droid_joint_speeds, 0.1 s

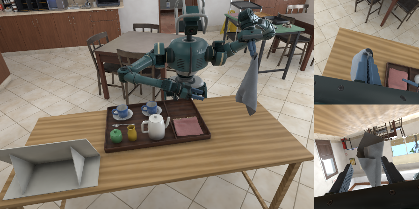R joints 83 46 -88 110 -47 24 -53, 448 24 208, 11 95 -29, -99 11 0, 61. L joints 148 53 -103 103 -83 94 56, 456 272 455, 63 11 -77, 17 -99 0, 2. Torso joints 354. Base. Camera 1503 -220 863, -83 -1 -56, 1 100 -4

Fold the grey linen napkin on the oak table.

[0.00, 0.00, 0.00, 0.00, 0.00, 0.00, 0.00, 0.44, 0.00, 0.00, 0.00, 0.00, 0.00, 0.00, 0.00, 0.96, 0.000, 0.000, 0.000, 0.00]
